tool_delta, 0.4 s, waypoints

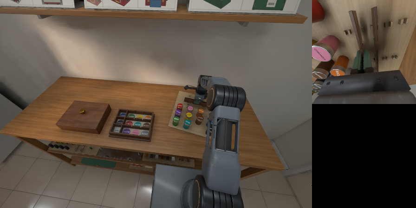R 298 630 579, 0 100 1, 33 -1 95, 4. Base. Camera 1569, 0 75 66, 100 0 0

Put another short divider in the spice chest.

R544465451500500489496 B500500500
